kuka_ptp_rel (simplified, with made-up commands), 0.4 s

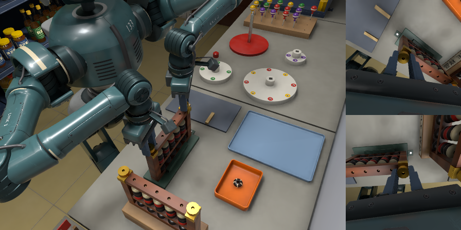R joints 93 43 -79 121 -81 100 -120, 368 -137 168, 1 1 -100, 32 -95 0, 24. L joints 115 25 -100 118 110 -81 123, 336 44 168, 0 0 -100, 54 -84 0, 24. Torso joints 376. Base. Camera 743 -386 744, -51 47 -72, 74 67 -8

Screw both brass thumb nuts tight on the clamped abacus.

R: PTP_REL {A1 2.09, A2 -0.05, A3 -2.52, A4 0.00, A5 0.63, A6 -1.37, A7 48.11}
R: GRIP(12.0)
L: PTP_REL {A1 -4.99, A2 0.54, A3 4.85, A4 0.06, A5 -2.95, A6 -4.24, A7 -46.65}
L: GRIP(12.0)
